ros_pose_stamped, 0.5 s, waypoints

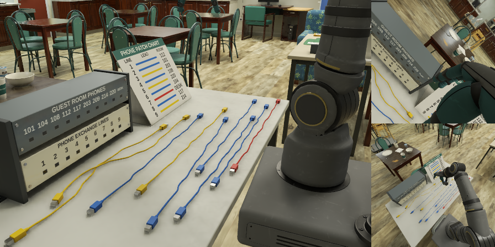R 387 -169 1250, 0 0 -100, 100 0 0, 81, tips 13 -10 103, 18 89 104, 3 90 105. Base. Camera 76 676 1312, 35 -85 -39, -92 -38 0
pose: {position: {x: 0.3875, y: -0.1690, z: 1.2498}, orientation: {x: 0.707, y: 0.707, z: 0.000, w: 0.001}}
gripper: {position: 0.0806}
thumb: {thumb_x: 0.0126, thumb_y: -0.0103, thumb_z: 0.1033}
index: {index_x: 0.0178, index_y: 0.0890, index_z: 0.1043}
middle: {middle_x: 0.0034, middle_y: 0.0896, middle_z: 0.1053}
base: {forward: 0.0000, left: 0.0000, turn_left: 0.000}

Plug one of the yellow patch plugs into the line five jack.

pose: {position: {x: 0.3874, y: -0.1692, z: 1.2499}, orientation: {x: 0.707, y: 0.707, z: 0.000, w: 0.000}}
base: {forward: 0.0178, left: 0.0457, turn_left: -0.031}
